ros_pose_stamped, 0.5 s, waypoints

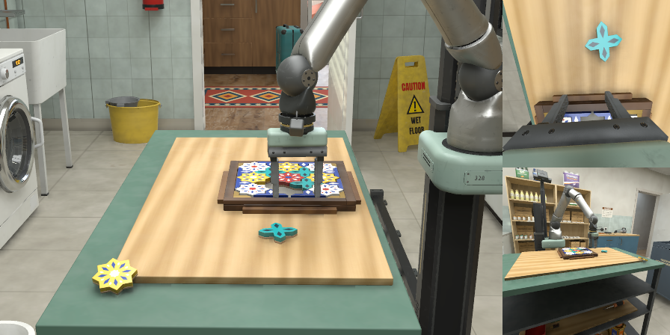R 313 -428 67, 4 1 -100, 5 -100 0, 70. Camera 1588 -478 529, -95 -3 -31, -3 100 -1
pose: {position: {x: 0.3130, y: -0.4277, z: 0.0671}, orientation: {x: -0.999, y: -0.023, z: -0.023, w: 0.003}}
gripper: {position: 0.0695}

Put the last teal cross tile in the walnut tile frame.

pose: {position: {x: 0.4060, y: -0.4611, z: 0.0591}, orientation: {x: -0.998, y: -0.055, z: -0.005, w: 0.000}}
gripper: {position: 0.0855}
